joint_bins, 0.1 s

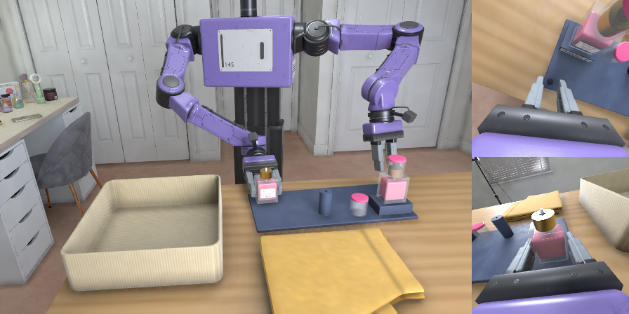R joints 63 0 69 74 -40 71 92, 570 142 39, 91 33 -25, 34 -94 0, 62. L joints 40 92 120 115 -94 -73 -98, 445 458 76, 27 15 -95, 49 -87 0, 30. Torso joints 793. Camera 1398 271 491, -89 -23 -39, -23 97 -4

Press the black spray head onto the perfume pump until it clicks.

128 128 128 128 128 128 128 141 127 127 127 127 126 130 128 80 128
